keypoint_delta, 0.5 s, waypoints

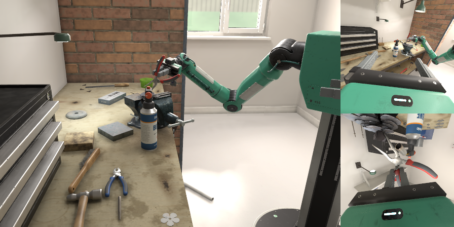R -51 284 1217, -52 8 -85, 84 23 -49, 16. L 392 183 665, -78 7 62, 62 3 78, 110. Camera 557, 1 36 93, 100 -2 0

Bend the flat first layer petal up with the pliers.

R489501507510509495484499509 L497500501501500501501500501
